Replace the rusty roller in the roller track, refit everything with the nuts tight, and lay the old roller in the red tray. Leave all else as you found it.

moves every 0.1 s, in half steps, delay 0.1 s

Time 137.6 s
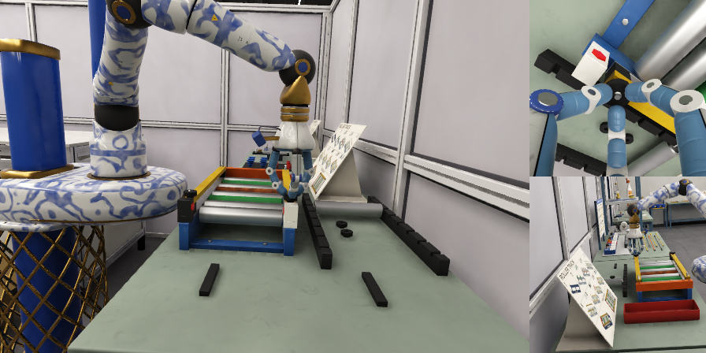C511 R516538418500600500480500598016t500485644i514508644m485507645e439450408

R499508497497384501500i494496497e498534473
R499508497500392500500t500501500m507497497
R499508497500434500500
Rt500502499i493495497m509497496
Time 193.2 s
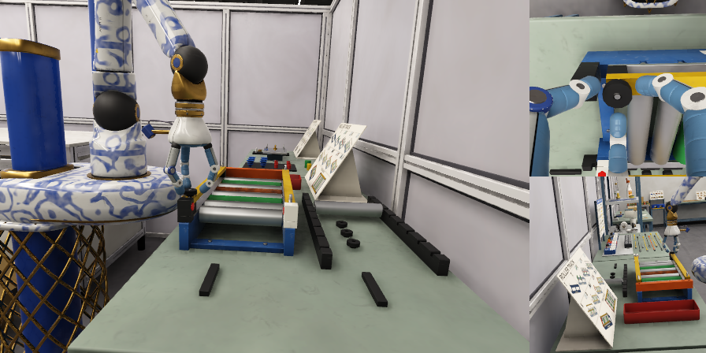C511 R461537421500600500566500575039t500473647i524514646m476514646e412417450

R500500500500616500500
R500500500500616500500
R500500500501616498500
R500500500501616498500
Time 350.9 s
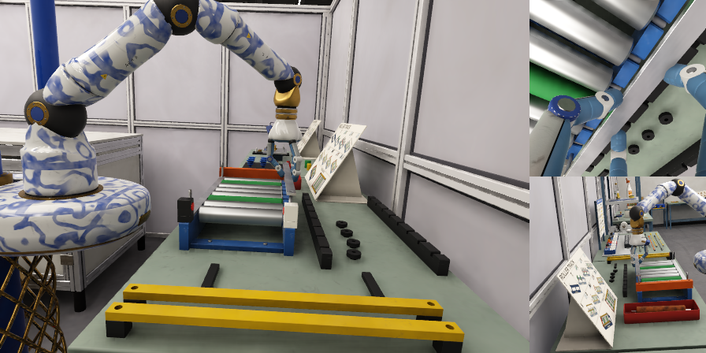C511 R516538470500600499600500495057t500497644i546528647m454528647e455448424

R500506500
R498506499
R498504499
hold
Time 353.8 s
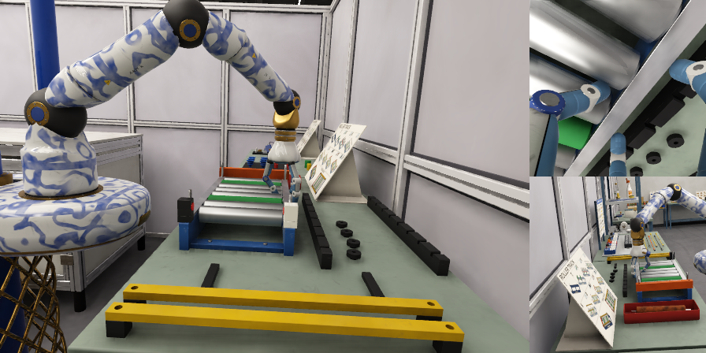C511 R516552470500600498600500495076t500483647i552530647m448530647e459454424

Rt500499500
R500486500t500500499
R498462499t500501498
R499436497
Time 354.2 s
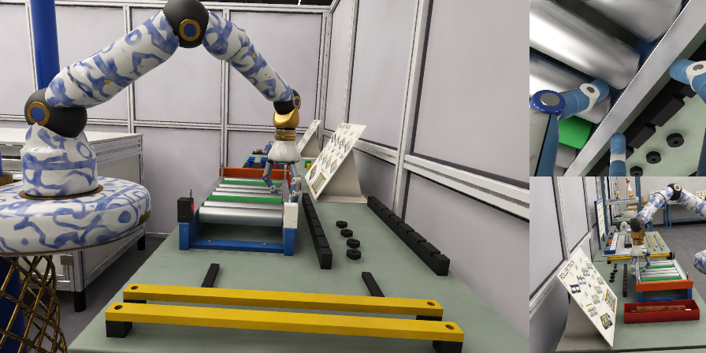C511 R516551470500600498600500495076t500481648i552530647m449530647e459453424

R500414496500498500500
R498412478500490500500
R496426447499482502500t500500501e471470460
R496450419499474502500
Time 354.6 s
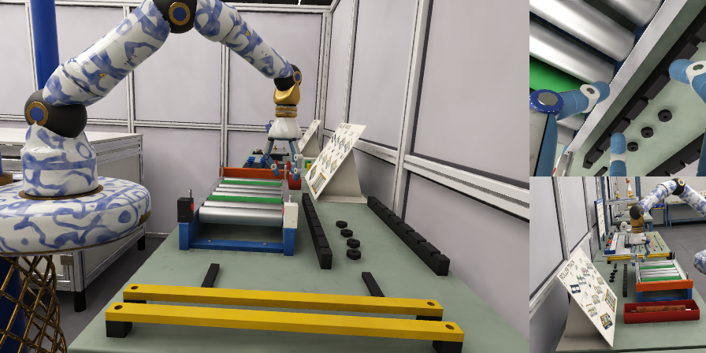C511 R516534468501600498600499498075t500483646i552530647m449530647e453446423

R497478402500466500500
R494494396500464500500
R493500394499464502500
R493500394499464502500
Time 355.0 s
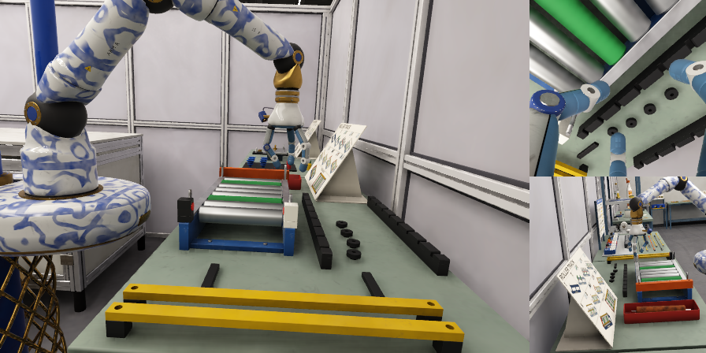C511 R514527447501600499598499522075t500483647i552530647m448530647e446441410

R494500392499464502500e473500439
R493500394500464500500e475504440
R494500392498464499500e473506444
R493500394497464501500
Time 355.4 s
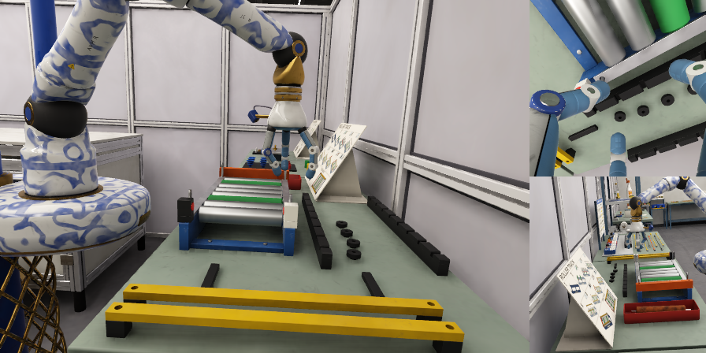C511 R513528424501600500588499548075t500483647i552530647m448530647e440440397

R494500396499464502500
R495500395500464500500
R494500392498464499500
R493500394498464499500
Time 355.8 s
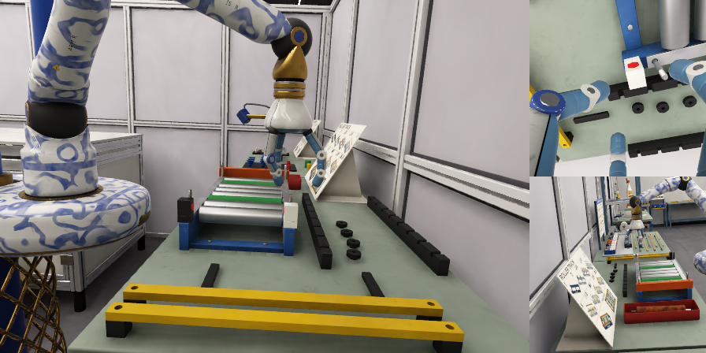C511 R511528400501600500571499570075t500483647i552530647m448530647e434442385

R494500396500464500500e483526450
R495500395499464502500e485530451
R494500392497464501500e489530457
R493500394498464499500e490530461
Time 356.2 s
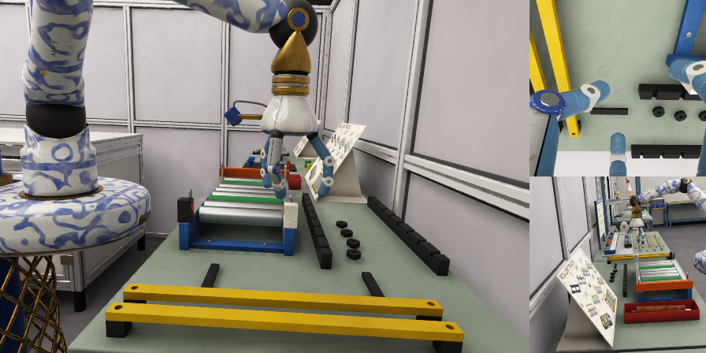C511 R510527377500600501549499587075t500483647i552530647m448530647e430448375

R493500394498464499500e493534465
R494504396498464499500e498538467
R494510398498464499500e504540469
R494526413497470501500e507542473
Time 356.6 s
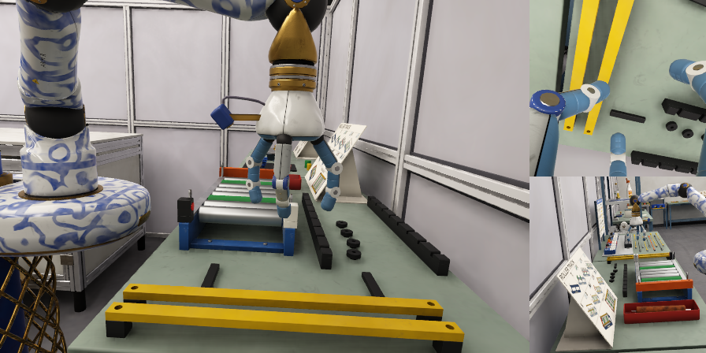C511 R508528354500600501523499597075t500483647i552530647m448530647e429455366

R498548436497478501500
R500566461498486499500
R500572485
R499568497
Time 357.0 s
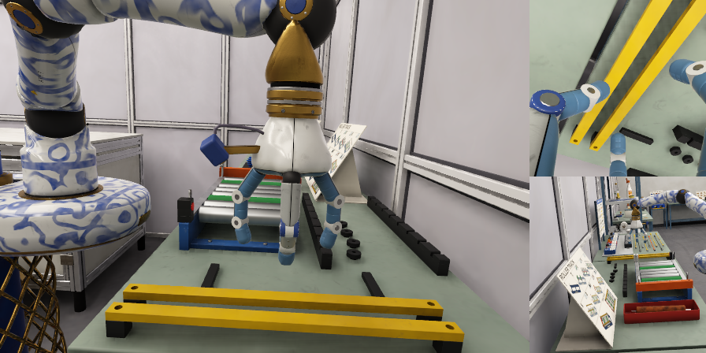C511 R507538339499600501505499600075t500483647i552530647m448530647e430465361

R499560502
R502542501
R502518501
hold
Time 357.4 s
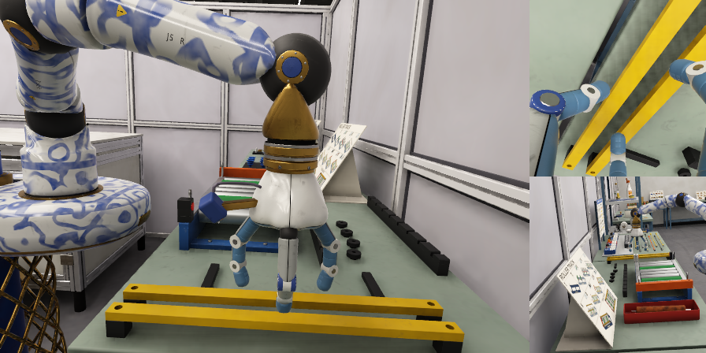C511 R507550338500600500504500600075t500483647i552530647m448530647e431470359

hold
hold
Rt500496500i502500500m498501500
hold
Rt500497500
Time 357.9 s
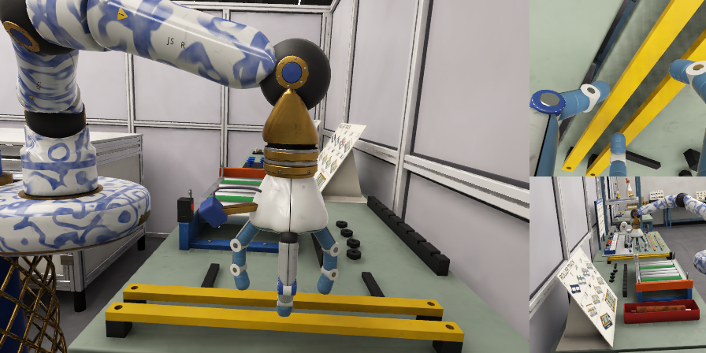C511 R507551338500600500504500600076t500482647i552530647m448530647e431470359

Rm499500500
hold
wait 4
R500518500
R499536502
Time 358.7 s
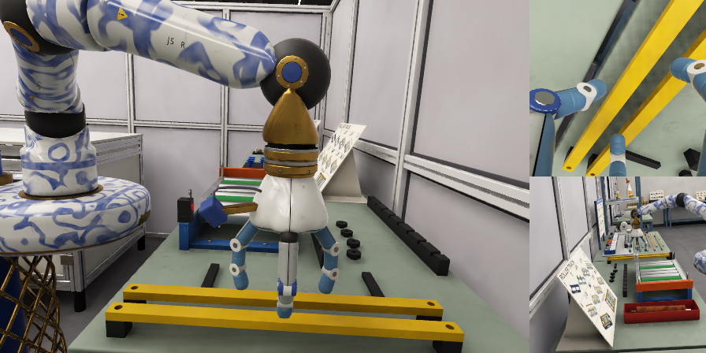C511 R508551338500600500505500600080t500479647i553530647m447531647e431470359

R499536502
R500530500
R500524500
R500520500
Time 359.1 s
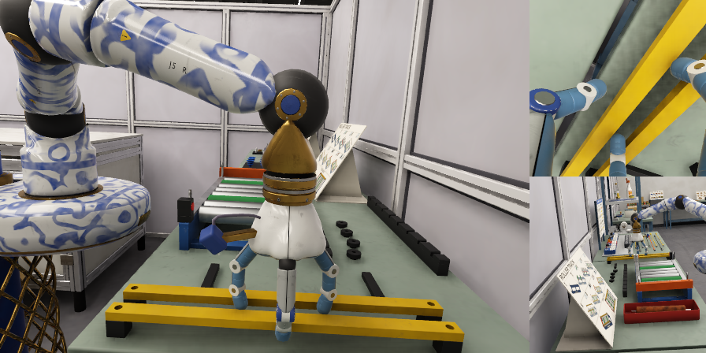C511 R507559338500600500505500600080t500479647i553531647m447531647e432473358

R500512500e498510495
hold
hold
hold
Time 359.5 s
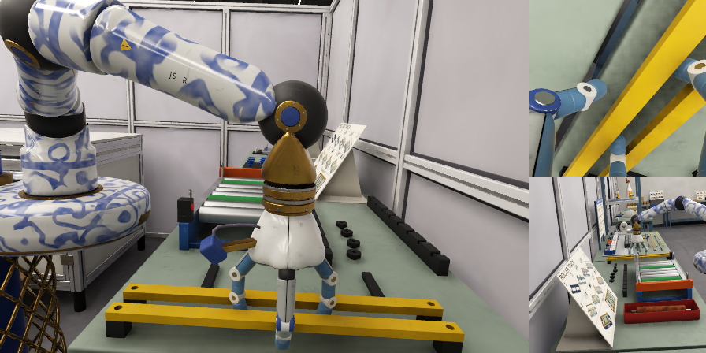C511 R508561338500600500504500600080t500479647i553531647m447531647e432475357

Rt500509499i491495500m508495500
Ri488494500
Rt500510499i488493500m509494500
Rt500511497i489493499m510494499
Rt500512496i491494499m510494499
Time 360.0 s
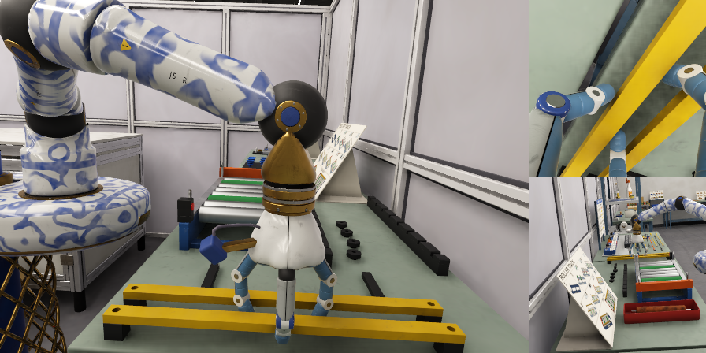C511 R508561338500600500504500600060t500489646i543526647m454526647e432475357

Rt500512495i496496499
Rt500512496i501497500m504496501
Rt500512495i507498500m499496501
Rt500513494i511497500m495495501
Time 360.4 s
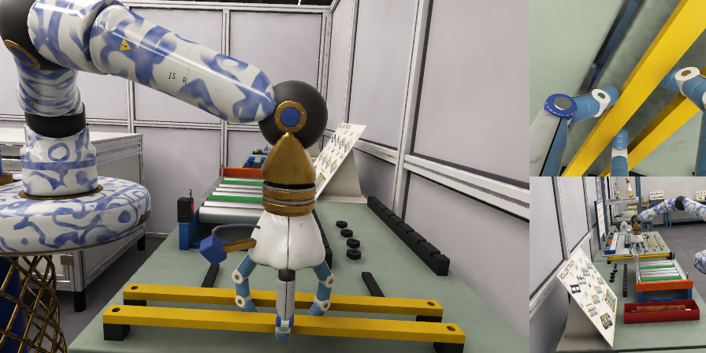C511 R507561338500600500505500600053t500493646i541526646m459527646e432475357

Rt500515492i514497500m491494501
Rt500516490i513497499m490495500
hold
R500498500
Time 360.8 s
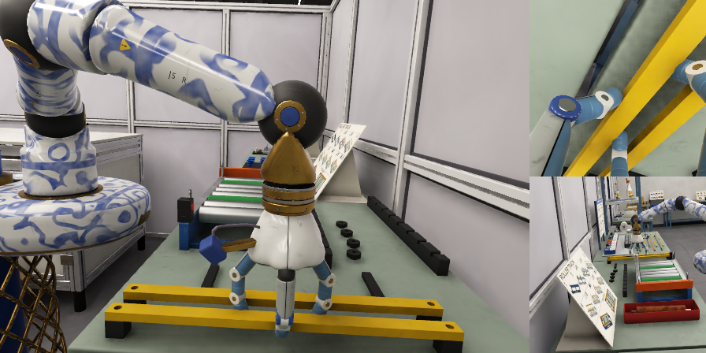C511 R507561338500600500504500600063t500497644i552530646m453530647e432475357

R500488500
R500474500
R498458499
R498444499
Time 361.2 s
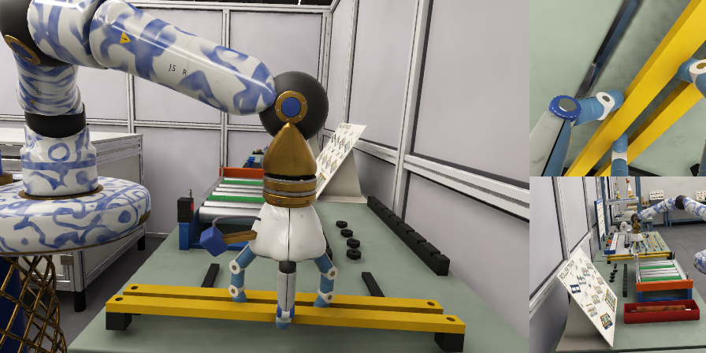C511 R508558338500600500504500600065t500498644i554531646m452531647e432473358

R500430500
R499420502
R499414502
R499412502e497474514
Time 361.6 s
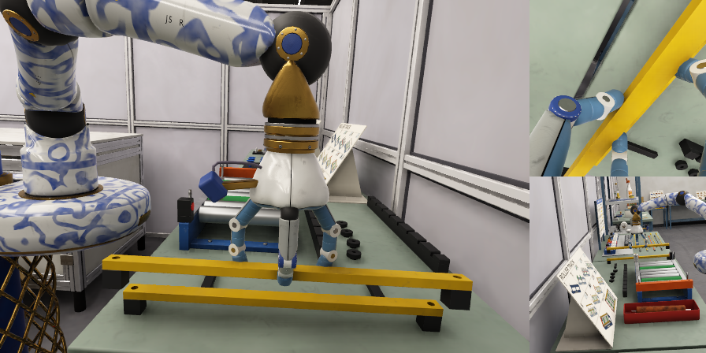C511 R507542338500600500505500600065t500498643i554531646m452531647e430466360

R497414512500504500500e492470514
R489422528500508500500
R481442553502516501500
R475464572502524501500
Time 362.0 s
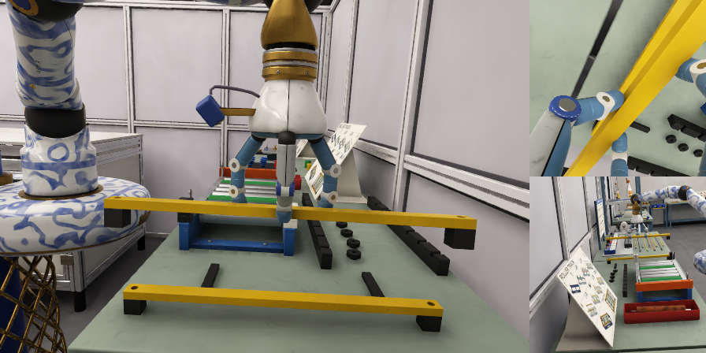C511 R506525343501600500509500600065t500498643i554531646m452531647e428458363

R472482581501528503500
R469494587501530503500t500501499m504492500
R469500587502530501500m505490500e470458527
R469502589502530501500t500501499m505487500
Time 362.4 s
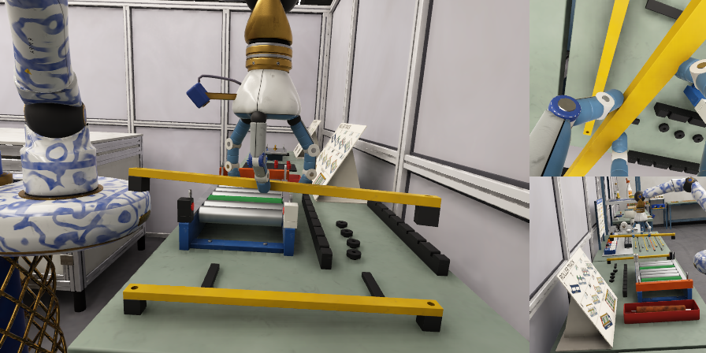C511 R500522361500600499530501595066t500496644i555530646m453530647e421446370

R469500589502528501500t500505497i499496500m504487499
R469500589502528501500t500509495i496496500m504488499
R469500587502530501500t500514493i495496501m504491499
R469500589504530500500
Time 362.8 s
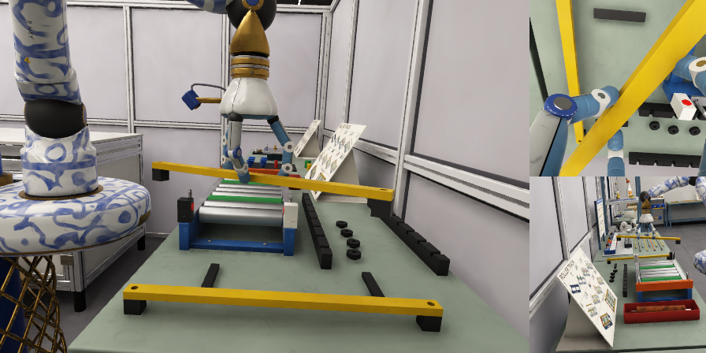C511 R493522380500600499551501586066t500493646i555529646m453524647e416437378

R469500589504528500500e485468543
R469500587502528501500m503502499e486472544
R469500587502530501500m505503499
R469500587502530501500m507503499
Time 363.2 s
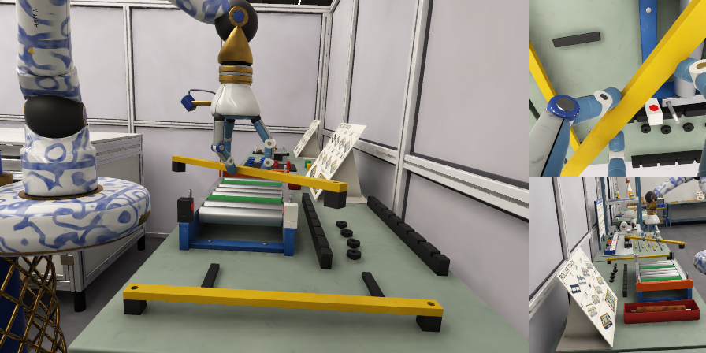C511 R486523399500600499569500573065t500496645i555531646m452528647e412429389

R469500587502528501500t500509495i495493501m507498499
R471500588502528501500i494494501m507490500
R470500589502530501500m507486500
R469500589502530501500
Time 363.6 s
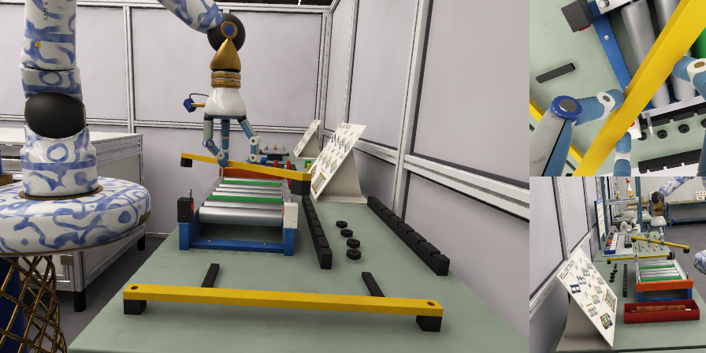C511 R480523419500600499583500556063t500498644i554529647m456533646e409423402

R469498587502530501500
R469498587502528501500e490490541
R469500587503528499500e491492533
R470500585503528499500e494494532
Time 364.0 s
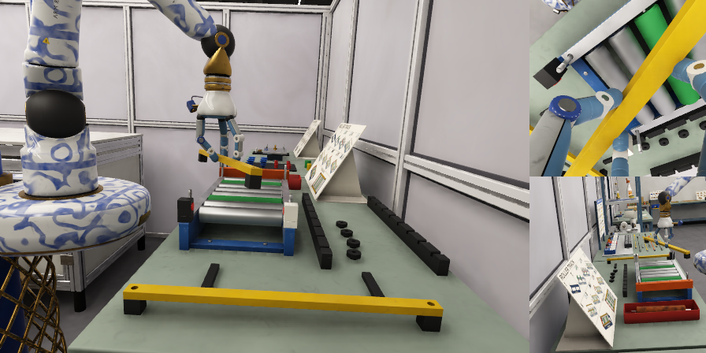C511 R473523438500600499594500535062t500497645i553530647m456529646e407420414

R471500588504530501500e500498528
R471500588504530501500e504500521
R470500585502528501500
R472500581502526501500
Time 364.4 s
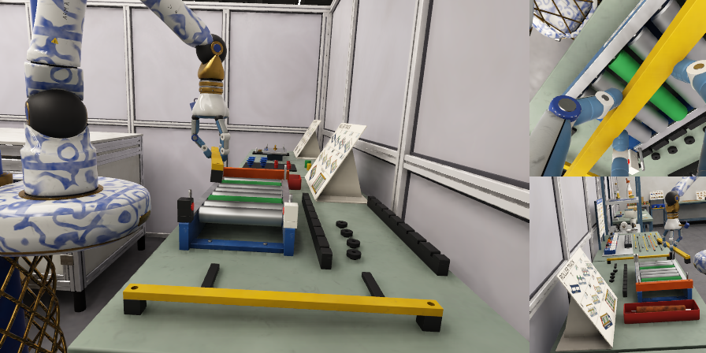C511 R466524457500600499599500513062t500497645i553530647m456529646e406419420

R477502573503524499500
R481506557503518499500
R488516534502512501500
R496520516
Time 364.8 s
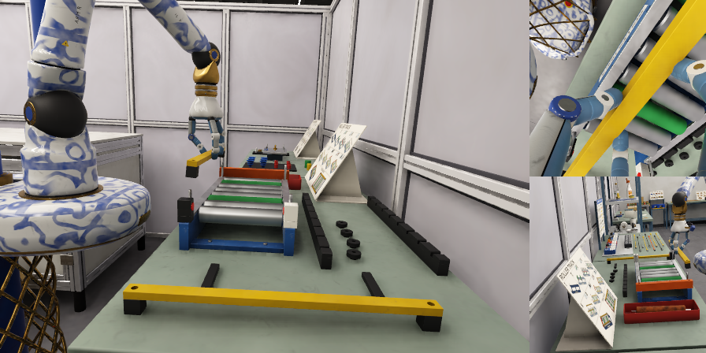C511 R461525471500600499600500497062t500497645i553530647m457529646e411420423

R500514506
hold
hold
hold
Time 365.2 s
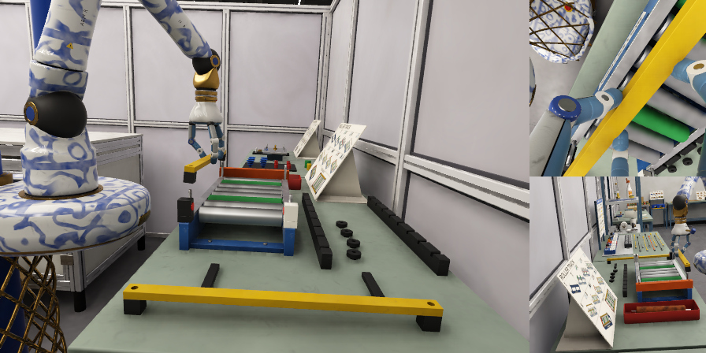C511 R461528473500600500600500496062t500497645i553530647m456529646e415421422

R501498498501500498500
R499500497501500496500
R498502499502500494500
hold
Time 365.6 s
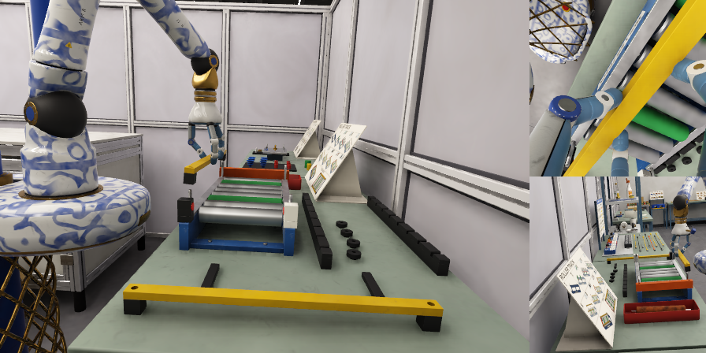C511 R461528472501600501600499496062t500497645i553530647m456529646e414421423

R500500500500500496500
R498502499500500496500
R498502499501500496500
R500502500501500496500
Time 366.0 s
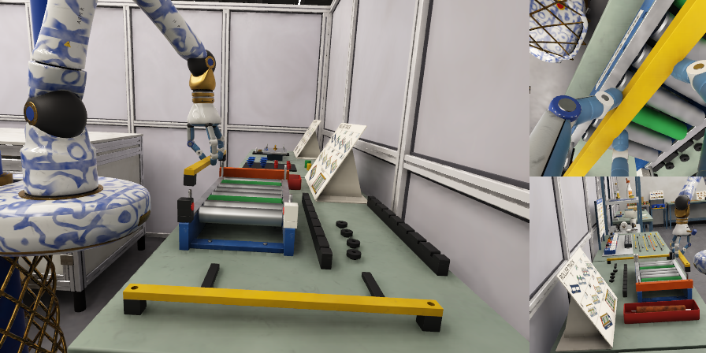C511 R461529472505600501600496496062t500497645i553530647m456529646e412420423

R500500500501500496500
R498500499501500496500
R498502499500500496500
R498502499500500496500
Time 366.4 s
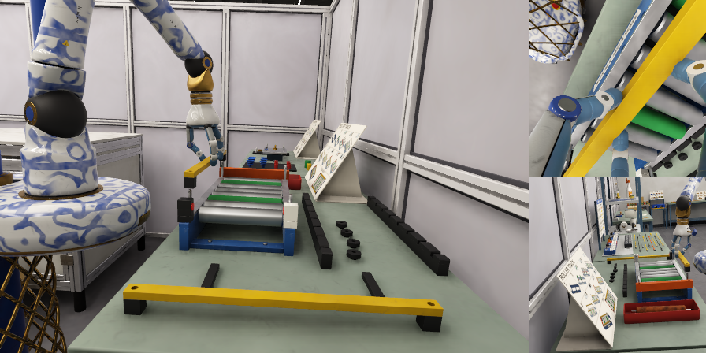C511 R461530472507600502600493496062t500497645i553530647m456529646e410420424

hold
hold
R500500500
R499504502
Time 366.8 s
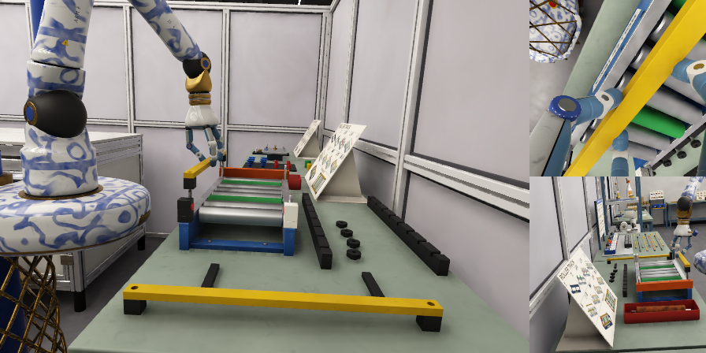C511 R461530472509600502600491496062t500497645i553530647m456529646e409419425

R499506502
R500506500
R500506500501502498500
R500504500
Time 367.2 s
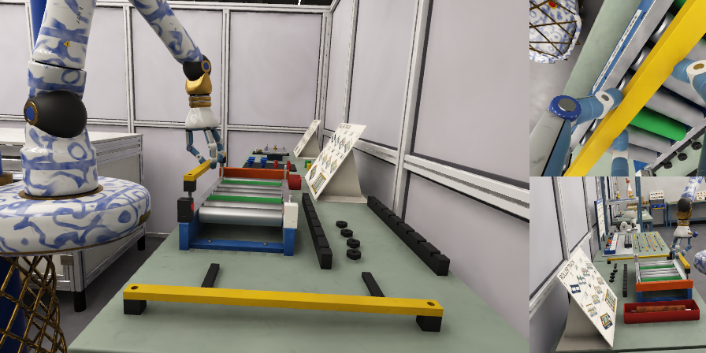C511 R461532472509600502600491496062t500497645i553530647m456529646e410420424

R500502500
hold
hold
hold
R500516500
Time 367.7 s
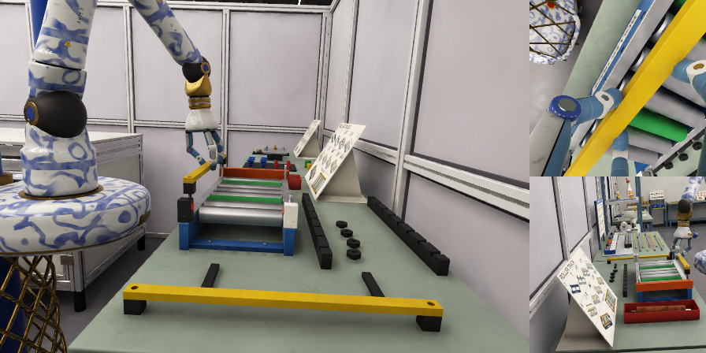C511 R461533472509600502599491495062t500496645i553530647m456529646e411420424

R500536500
R500544500
R500540500
R498528499
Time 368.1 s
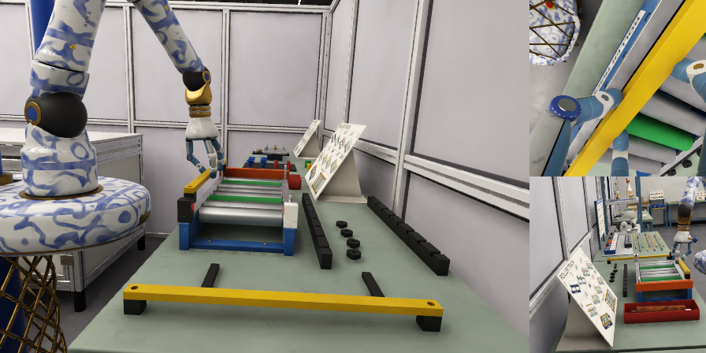C511 R461539472509600502599491495062t500496645i552530647m457529646e418422424

R500516500
R500508500
hold
hold
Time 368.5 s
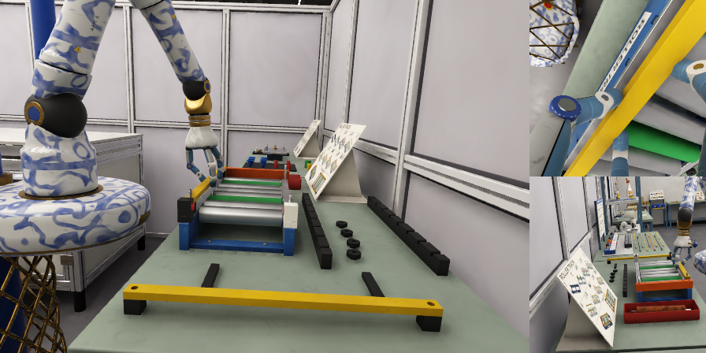C511 R461544472509600502599491495062t500496645i552530647m457529646e422424425

hold
Rt500494499i500499500m490506499
Ri500499500m488507499
Rt500494499i500500501
R498500499t500493499i501500500m493504499
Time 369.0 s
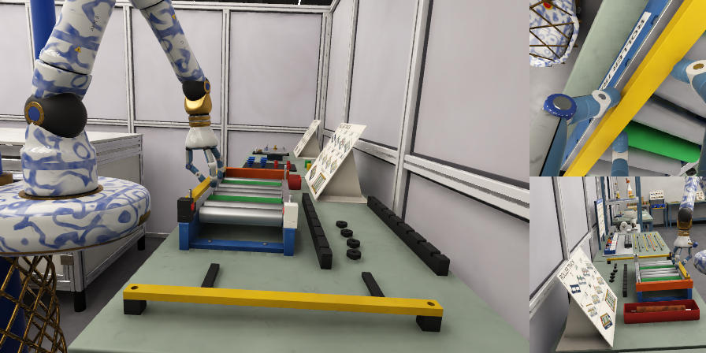C511 R461544472509600502599491495068t500493644i552530647m451532646e422424425

Rt500490502i499500500m500500501
Rt500492502i499499499m503499501
Ri499498499m503498501
Rt500499501
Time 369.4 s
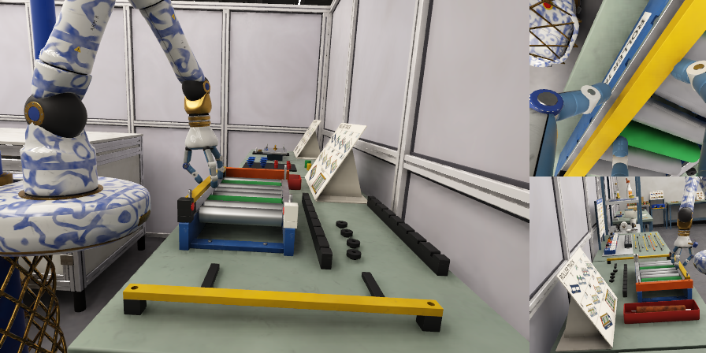C511 R461544472510600502599491495079t500483645i552531647m446535646e422424425

Ri499497500m501499500
hold
Ri500497501
hold
R500494500i500498502
R500474500e484494487
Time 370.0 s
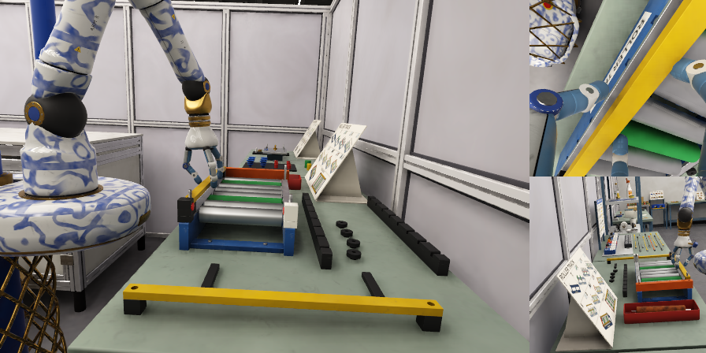C511 R461544472509600502599491495078t500482646i553530647m448534647e422424425

R502448494500498500500i499499501e458486485
R510430474499490502500i499500500e431478489
R519428452499482502500t500498500i500502499m500498500e418478499
R529452428499472502500i501502499m499498500
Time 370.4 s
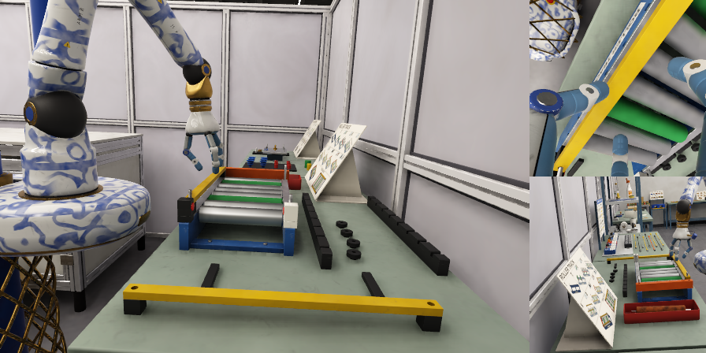C511 R462532469509600502600491500077t500482646i552529648m448534646e412421423

R537478407499466504500t500498501m499498500
R540494400499464504500i501501499
R539498397497462501500m499499500
R539498397497462501500t500499500
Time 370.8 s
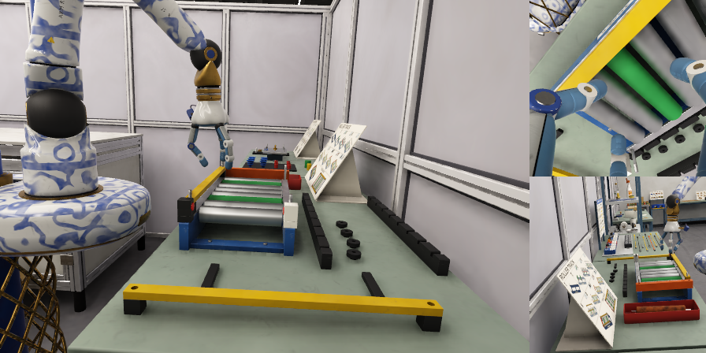C511 R470528449506600505596493525079t500480647i553530647m447532646e405419420

R539498397497464501500e524516430
R542500396497462501500e523520423
R539500397496462500500e522524425
R539500397496462500500
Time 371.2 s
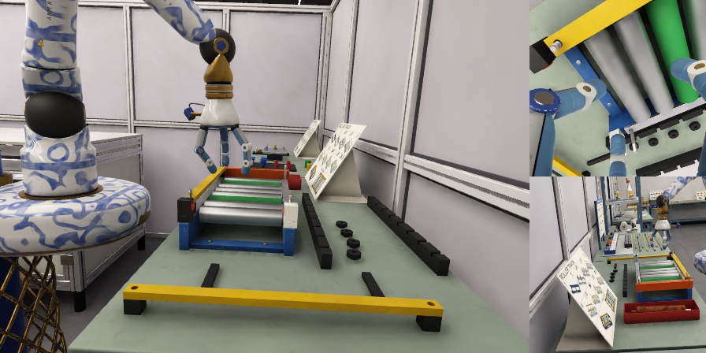C511 R478527427504600506585494552080t500479647i553531647m447531647e409422405

R541500398496464500500
R542500396496464500500
R541500398496462500500
R540500395496462500500
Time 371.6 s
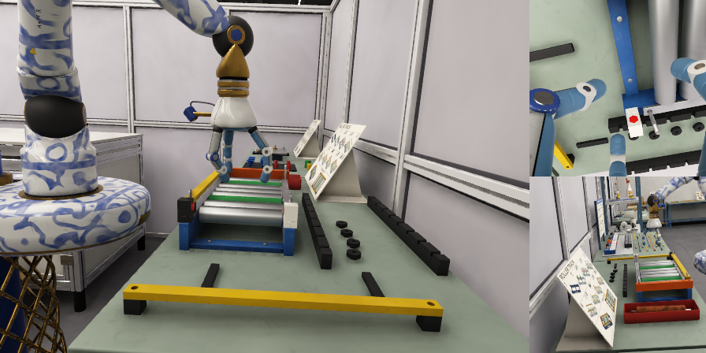C511 R487527404501600505567495574080t500479647i553531647m447531647e413429389

R540500395496462500500
R542502396494462498500e521548444
R541502398494464498500e521550448
R539500399496464499500e524550456
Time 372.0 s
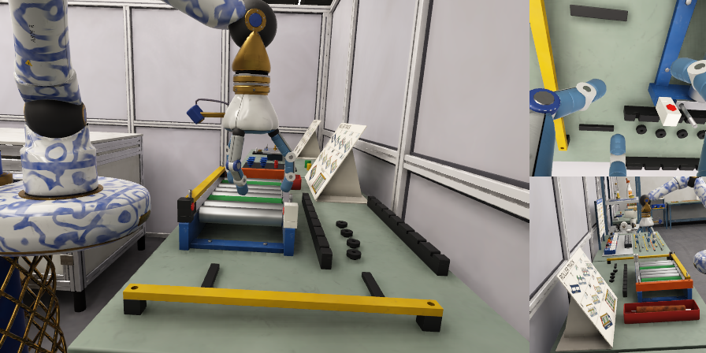C511 R496527382500600503543497590080t500479647i553531647m447531647e417439376

R540502400496462500500e528552464
R540508400494464500500e532554468
R538516405494466498500
R529538423496472499500
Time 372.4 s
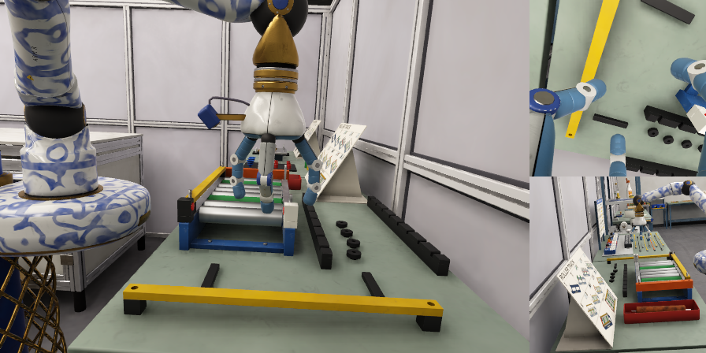C511 R504528360499600502516498599080t500479647i553531647m447531647e423451367

R522560446496480499500
R513572473496490499500
R506576490
R503568499
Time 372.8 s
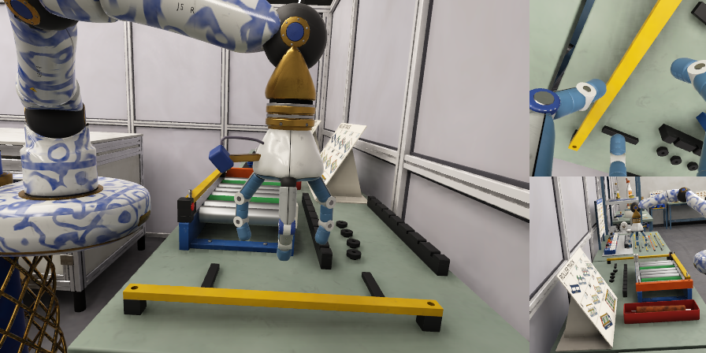C511 R508541350499600501504499600080t500479647i553531647m447531647e429461362

R502556501e503524488
R499532502
hold
hold
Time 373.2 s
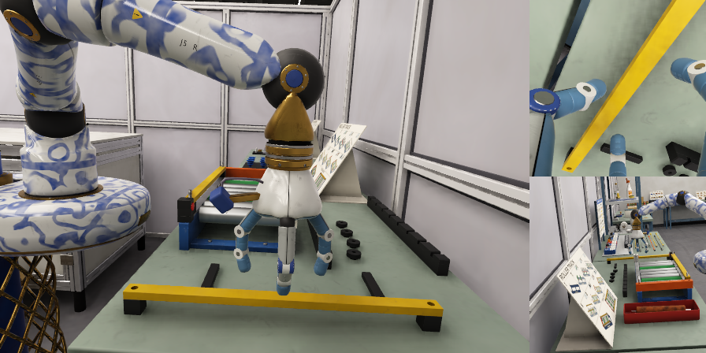C511 R508551350500600500504500600080t500479647i553531647m447531647e430466360

hold
R500518500
R500534500
R502536501
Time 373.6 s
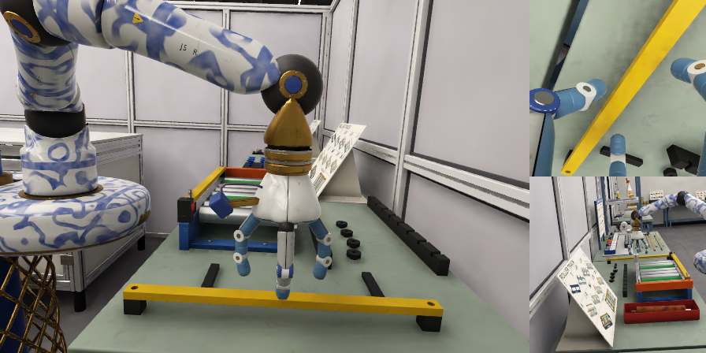C511 R508554350500600500504500600080t500479647i553531647m447531647e430467360

R501530503
R499526502
R498520499
R500510500
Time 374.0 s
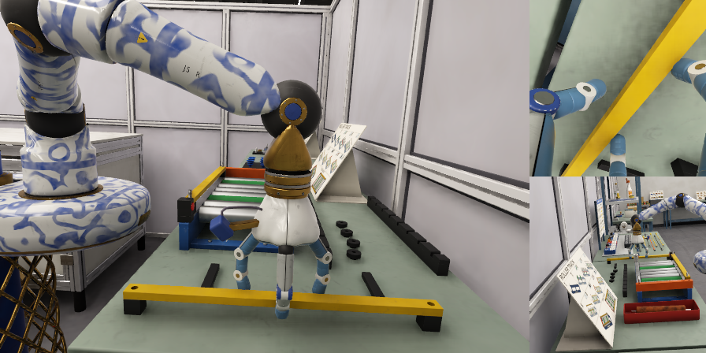C511 R508560350500600500504500600080t500479647i553531647m446531646e432470359

R500502500m500499500
Ri501499500
hold
Rt500507501i491495500m509495500
Rt500509499i490494500m512493500
Rt500510498i488493500m512493500
